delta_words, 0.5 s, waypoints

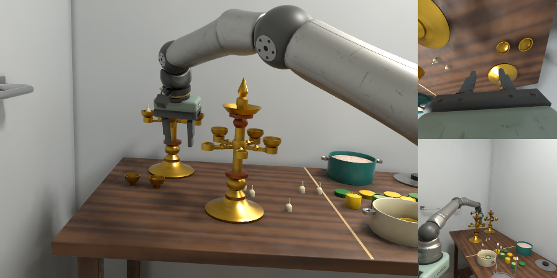R -65 241 1005, 6 97 24, -97 0 24, 51. Base. Camera 376, 1 23 97, 100 -5 0

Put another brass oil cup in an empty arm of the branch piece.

R left 56 down 66 near 1 tipaway 5 ccw 3 tipright 1 B500500500
